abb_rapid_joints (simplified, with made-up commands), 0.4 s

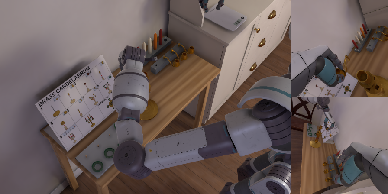R joints 56 71 -36 108 94 -69 -22, 615 -374 406, -1 1 -100, 64 77 0, 40, tips 21 28 153, 30 88 155, 6 89 154. L joints 63 43 -58 104 45 -66 23, 732 135 259, 7 8 -99, -87 49 -2, 17, tips 22 -39 152, 31 -76 154, 5 -78 155. Torso joints 550. Base. Camera -68 888 1485, 41 -45 -79, -75 -67 -1
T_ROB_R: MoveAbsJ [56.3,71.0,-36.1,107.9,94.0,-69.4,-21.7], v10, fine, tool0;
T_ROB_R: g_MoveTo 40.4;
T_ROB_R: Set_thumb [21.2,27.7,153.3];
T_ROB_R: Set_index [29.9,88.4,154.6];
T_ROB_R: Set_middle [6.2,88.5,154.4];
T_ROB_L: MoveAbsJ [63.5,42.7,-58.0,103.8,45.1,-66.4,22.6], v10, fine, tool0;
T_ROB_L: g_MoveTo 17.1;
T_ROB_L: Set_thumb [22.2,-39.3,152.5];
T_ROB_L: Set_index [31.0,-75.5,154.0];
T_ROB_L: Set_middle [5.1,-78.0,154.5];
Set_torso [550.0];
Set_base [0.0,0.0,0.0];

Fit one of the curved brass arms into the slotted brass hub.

T_ROB_R: MoveAbsJ [56.3,71.0,-36.2,107.9,93.9,-69.5,-21.6], v10, fine, tool0;
T_ROB_R: g_MoveTo 40.3;
T_ROB_R: Set_thumb [21.0,27.8,153.2];
T_ROB_R: Set_index [29.9,88.4,154.7];
T_ROB_R: Set_middle [6.3,88.4,154.4];
T_ROB_L: MoveAbsJ [61.8,56.0,-56.4,109.9,64.2,-57.9,-2.1], v300, fine, tool0;
T_ROB_L: g_MoveTo 2.2;
T_ROB_L: Set_thumb [24.7,-62.7,144.6];
T_ROB_L: Set_index [29.8,-61.6,149.0];
T_ROB_L: Set_middle [6.0,-68.1,150.5];
